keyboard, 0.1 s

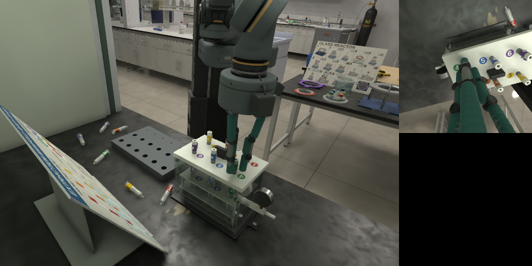R 92 309 430, 0 100 0, -98 0 21, 19. Camera 485, 2 48 88, 100 -5 0

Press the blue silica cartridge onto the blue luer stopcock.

> z7
